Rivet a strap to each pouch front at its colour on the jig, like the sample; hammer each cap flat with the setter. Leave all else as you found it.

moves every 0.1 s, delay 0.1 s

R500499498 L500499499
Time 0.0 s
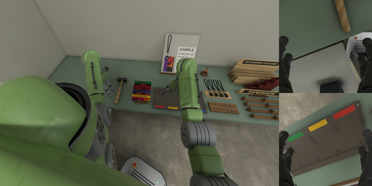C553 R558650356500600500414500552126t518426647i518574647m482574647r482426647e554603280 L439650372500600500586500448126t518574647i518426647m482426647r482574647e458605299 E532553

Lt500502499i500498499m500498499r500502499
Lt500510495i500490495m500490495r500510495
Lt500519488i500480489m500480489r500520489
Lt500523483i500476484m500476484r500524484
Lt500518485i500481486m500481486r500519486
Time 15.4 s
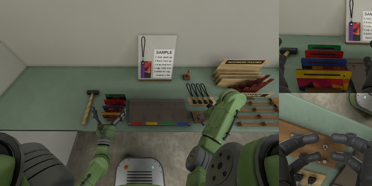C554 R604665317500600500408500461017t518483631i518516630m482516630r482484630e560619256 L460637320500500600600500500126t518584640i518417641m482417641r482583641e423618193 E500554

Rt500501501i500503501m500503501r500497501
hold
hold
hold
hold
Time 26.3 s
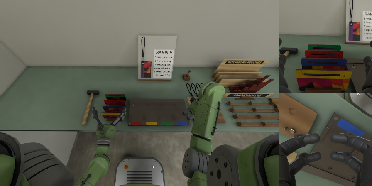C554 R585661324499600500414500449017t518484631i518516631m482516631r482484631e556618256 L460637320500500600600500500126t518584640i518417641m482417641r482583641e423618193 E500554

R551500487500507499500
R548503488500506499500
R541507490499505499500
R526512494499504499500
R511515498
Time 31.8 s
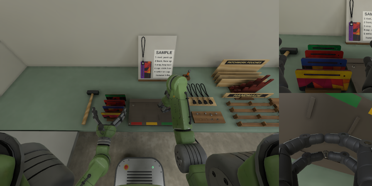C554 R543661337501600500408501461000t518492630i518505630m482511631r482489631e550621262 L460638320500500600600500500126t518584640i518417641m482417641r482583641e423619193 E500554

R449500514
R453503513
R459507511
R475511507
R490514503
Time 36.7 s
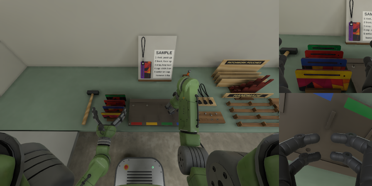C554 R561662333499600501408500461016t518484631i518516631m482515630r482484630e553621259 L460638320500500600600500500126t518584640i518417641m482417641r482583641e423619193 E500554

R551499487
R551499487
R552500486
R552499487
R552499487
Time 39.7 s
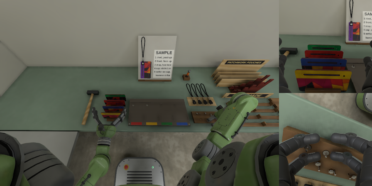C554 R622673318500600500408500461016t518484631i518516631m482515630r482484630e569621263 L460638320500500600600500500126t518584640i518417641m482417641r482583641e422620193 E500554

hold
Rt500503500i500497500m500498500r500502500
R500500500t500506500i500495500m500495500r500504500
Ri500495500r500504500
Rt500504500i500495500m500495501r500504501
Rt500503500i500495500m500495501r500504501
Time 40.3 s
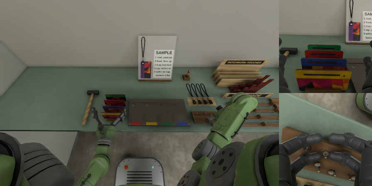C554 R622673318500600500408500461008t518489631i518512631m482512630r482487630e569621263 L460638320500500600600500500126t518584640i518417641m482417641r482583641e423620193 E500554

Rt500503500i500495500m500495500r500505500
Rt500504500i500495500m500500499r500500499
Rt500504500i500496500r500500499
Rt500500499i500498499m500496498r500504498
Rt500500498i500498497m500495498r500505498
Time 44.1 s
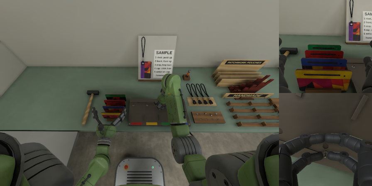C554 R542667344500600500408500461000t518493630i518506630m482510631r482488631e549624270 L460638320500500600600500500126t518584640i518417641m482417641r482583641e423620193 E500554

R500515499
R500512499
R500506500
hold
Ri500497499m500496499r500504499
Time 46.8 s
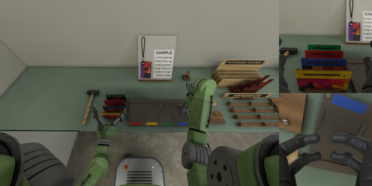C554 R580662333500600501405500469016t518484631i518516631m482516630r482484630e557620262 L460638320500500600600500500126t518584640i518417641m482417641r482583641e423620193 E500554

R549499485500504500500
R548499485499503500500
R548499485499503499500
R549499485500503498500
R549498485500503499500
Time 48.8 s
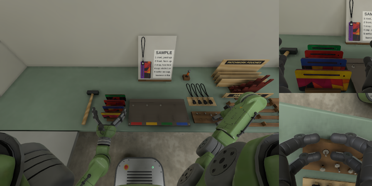C554 R631672317500600500402500480016t518484631i518516631m482516630r482484630e574621266 L460638320500500600600500500126t518584640i518417641m482417641r482583641e422620193 E500554

hold
R500500500
Rt500504500i500497500m500497500r500503500
Rt500506500i500495500m500495500r500505500
Ri500495500
Rt500504500i500495500m500495500r500505500
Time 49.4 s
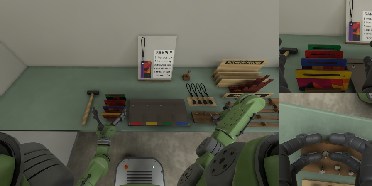C554 R631673317500600500402500480008t518489631i518513631m482513630r482487630e574622266 L460638320500500600600500500126t518584640i518417641m482417641r482583641e423620193 E500554

Rt500503500i500495500m500495500r500505500
Rt500503500i500495500m500500501r500500501
Rt500504500i500495500m500500499
Rt500499500i500499500m500498499r500502499
Rt500501498i500497497m500495497r500505497
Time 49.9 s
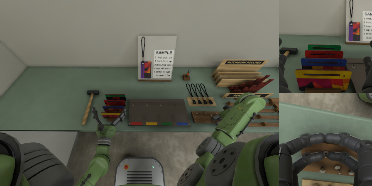C554 R631673317500600501402500480000t518493631i518507631m482511631r482489631e574622266 L460638320500500600600500500126t518584640i518417641m482417641r482583641e423620193 E500554

Rt500500498i500498497m500495498r500505498
Rt500503498i500496497m500493497r500507497
Rt500501499i500499499m500495498r500504498
hold
R500499499
R500491499
R498481500
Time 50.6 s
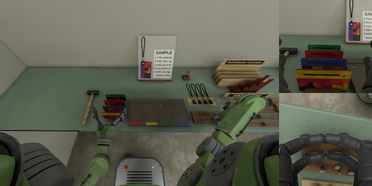C554 R631673317500600500402500480000t518493630i518506629m482511631r482489631e574622266 L460638320500500600600500500126t518584640i518417641m482417641r482583641e423620193 E500554

R489474504
R479474508e492486501 Le500501500
R466483514
R456494517
R453499519
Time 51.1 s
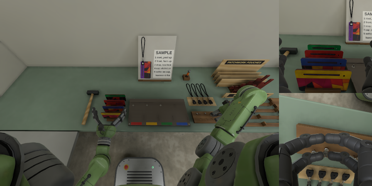C554 R622662321501600500402501480000t518493630i518506629m482511631r482489631e570617266 L460638320500500600600500500126t518584640i518417641m482417641r482583641e422620193 E500554

R453500519
R453499519
R453499519
R453500519
R453500519
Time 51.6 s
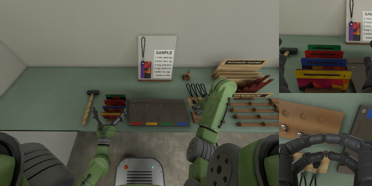C554 R596661331501600500402501480000t518493630i518506629m482511631r482489631e562619265 L460638320500500600600500500126t518584640i518417641m482417641r482583641e422620193 E500554

R453500519
R454500518
R459504516
R466508514
R479512509
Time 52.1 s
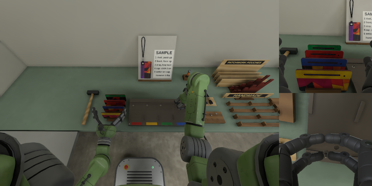C554 R571662341501600500402501480000t518493630i518506629m482511631r482489631e556621269 L460638320500500600600500500126t518584640i518417641m482417641r482583641e423620193 E500554

R492513503
R499509500
R500503499
hold
hold
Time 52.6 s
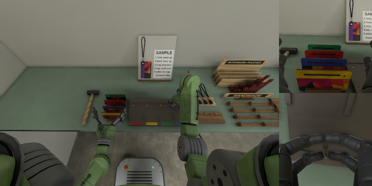C554 R565667344500600500402500480000t518493630i518506629m482511631r482489631e555624270 L460638320500500600600500500126t518584640i518417641m482417641r482583641e423620193 E500554

R501507499
R501515499
R501515500
R500511500
R500506499
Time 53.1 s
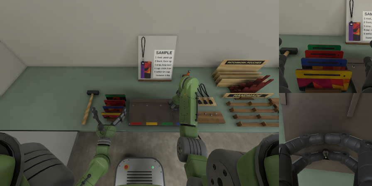C554 R565672344500600500402500480000t518493630i518506629m482511631r482489631e555626269 L460638320500500600600500500126t518584640i518417641m482417641r482583641e423620193 E500554

R500502499
Rr500505498
hold
Rm500496498 L500500499
Rt500498500i500501500m500498499r500502499 L500504494
R500500499t500494501i500506501m500502500r500498500 L501509488
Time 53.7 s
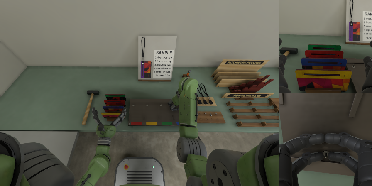C554 R565673344500600501402500480000t518493630i518506629m482511631r482489631e555627269 L460638320500500600600500500126t518584640i518417641m482417641r482583641e423620193 E500554

R500492499t500492501i500509501m500505500r500496500 L500516488
R501483499t500497501i500505501m500502500r500499500 L499522491
R510475501500501500500t500494500i500507500m500506500r500494500 L500523495
R520473502500503500500t500492500i500509500m500508500r500492500 L501522499
R534481504499506500500r500492500 L501518501
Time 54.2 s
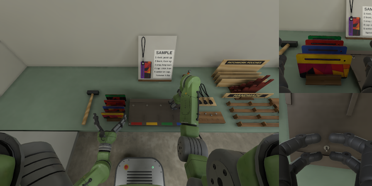C554 R567667344500600501402500481013t518485631i518514630m482515631r482486631e556624270 L461647315500500600600500500126t518584640i518417641m482417641r482583641e412619200 E500554

R545491505499508500500 L501514501
R549496506500508500500
R548497506500508500500 L500502500
R544501505500507499500
R536506504501506499500
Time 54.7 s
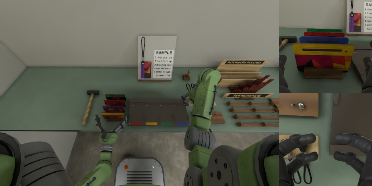C554 R590661347499600500400499494028t518478631i518522630m482522631r482478631e564619278 L460653316500500600600500500126t518584640i518417641m482417641r482583641e414622201 E500554

R521511502e508501505
R508512500
R501508499
hold
hold
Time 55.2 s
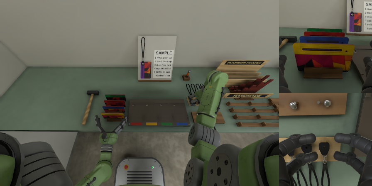C554 R600667348500600500400500500028t518478631i518522630m482522631r482478631e568620280 L460654316500500600600500500126t518584640i518417641m482417641r482583641e414622201 E500554

hold
hold
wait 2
L500499499
hold
hold
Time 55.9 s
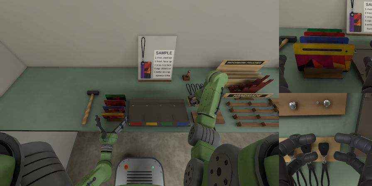C554 R600667348500600501400500499028t518478631i518522630m482522631r482478631e568620280 L460654316500500600600500500126t518584640i518417641m482417641r482583641e414622201 E500554

hold
L499503504
L498508509
L498511511
L499513511
L499513508
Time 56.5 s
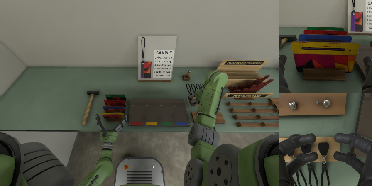C554 R600667348500600501400500499028t518478631i518522630m482522631r482478631e568620280 L460657319499500600600500501126t518584640i518417641m482417641r482583641e424625197 E500554

L499511505
L499506502
L500502500
hold
Lt500495503i500502501m500502501r500498501
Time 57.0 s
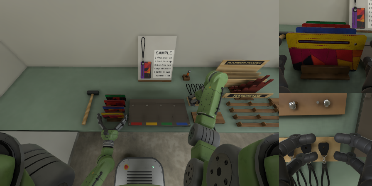C554 R600667348500600501400500499028t518478631i518522630m482522631r482478631e568620280 L459661322500500600600500500126t518584640i518417641m482417641r482583641e431627197 E500554

Lt500490506i500508505m500508505r500492505
Lt500487506i500511506m500511506r500489506
Lt500490503i500511504m500511504r500489504
Lt500495501i500510502m500506502
Lt500502499i500504502m500504502r500498501
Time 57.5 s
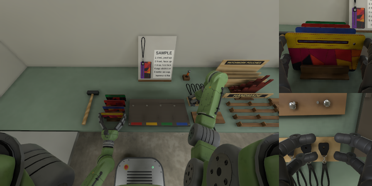C554 R600667348500600501400500499028t518478631i518522630m482522631r482478631e568620280 L459661322500500600600500500126t518574646i518424645m482424645r482575646e431627197 E500554

Lt500501500i500506503m500506503r500495502
Lt500499501i500505503
Li500504502m500504502
Li500503501m500503501
hold
L500498499
L500489499
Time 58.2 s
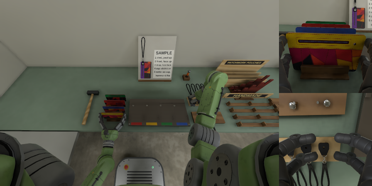C554 R600667348500600501400500499028t518478631i518522630m482522631r482478631e568620280 L459661322499500600600500501126t518576645i518425646m482424646r482575645e431627197 E500554

L500478499
L500470499
L501465499500499499500
L506463500498496496500
L512468500495493493500e453503539
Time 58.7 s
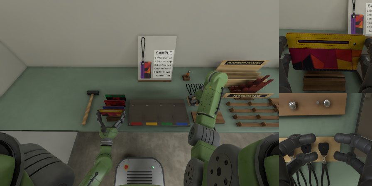C554 R600667348500600501400500499028t518478631i518522630m482522631r482478631e568620280 L460649322499500600600499501126t518576645i518425645m482424645r482575645e428624194 E500554

L516479500491491492500
L519488500489490490500
R500499500500501500500 L521492500488489489500
L522494499489488489500t500498500
L521494498489489489500
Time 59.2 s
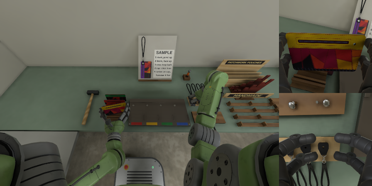C554 R600666348500600500400500500028t518478631i518522630m482522631r482478631e568620280 L469638322483520596596483521126t518576645i518424645m482424645r482575645e417631222 E500554

L520493499489489489500t500498501r500494503
L520494500489489489500
L519496501489489489500
L519497502488489489500
L519498502488489489500
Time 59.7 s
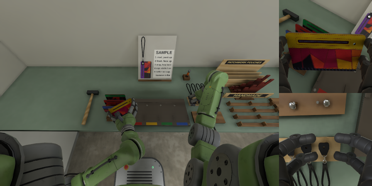C554 R600666348500600500400500500028t518478631i518522630m482522631r482478631e568620280 L479636322471541587586471542126t518576645i518424645m482424645r482575646e433637234 E500554

L519499503489489489500
L519500504489489489500
L518502504489489489500
L518503504489489489500
L518505505489489489500
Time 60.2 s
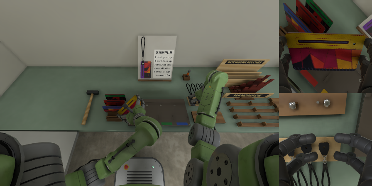C554 R600666348500600500400500500028t518478631i518522630m482522631r482478631e568620280 L490637324466565568568467565126t518575645i518424645m482424645r482575646e455636245 E500554

L518506506489490489500
L518506507489490489500
L518506507489489489500
L518506506490489488500
L517506506490490488500
